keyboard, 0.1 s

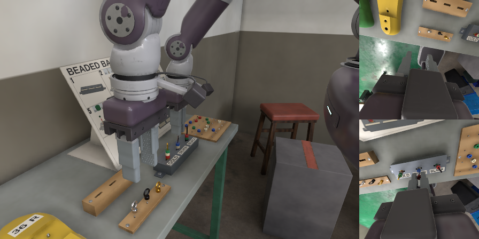R -3 297 613, 0 100 1, 46 0 89, 11. L -63 230 336, -1 100 0, 46 0 89, 40. Base. Camera 389, 0 40 92, 100 -1 0

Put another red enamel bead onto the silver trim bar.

R> f1 x11
